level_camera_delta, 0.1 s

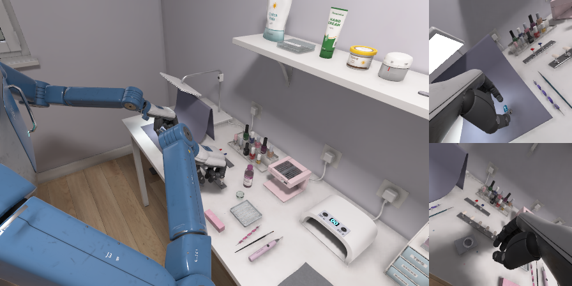R -11 676 704, -1 100 2, 82 0 57, 9, tips 22 51 177, 34 81 178, 9 81 178, -14 57 94, -30 56 85. L -211 729 1060, 6 100 5, -82 8 -57, 21, tips 21 -36 177, 22 -95 178, 9 -61 104, -14 -56 92, -30 -56 84. Camera 779, 2 59 81, 100 -3 0

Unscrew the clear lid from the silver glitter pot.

R488505525499502499499t500500499i500500499m500500500r500500500l500500500 L492476498500504501498t500499500i500500500m500500500r500499502l500500500
